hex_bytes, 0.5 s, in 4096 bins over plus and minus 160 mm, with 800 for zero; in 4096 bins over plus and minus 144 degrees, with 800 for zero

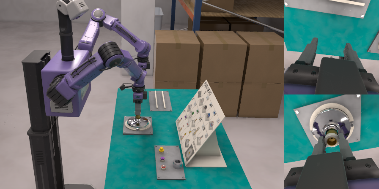R -5 843 1618, 0 100 0, -4 0 -100, 35. L 16 781 1918, 0 100 0, -4 0 -100, 66. Base. Camera 937, 1 42 91, 100 -2 0

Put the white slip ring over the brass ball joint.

8047FB929800800800B6C8008008008008008004B9800800800
